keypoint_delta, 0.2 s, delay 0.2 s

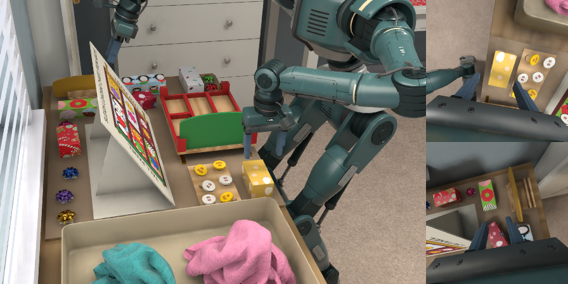R -284 635 1372, -39 92 -10, -24 1 97, 38. L 150 705 997, 1 100 0, -98 1 -21, 72. Base. Camera 817, 2 56 83, 100 -4 0

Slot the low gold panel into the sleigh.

R430511555498500500498500500 L500500500 B500500500
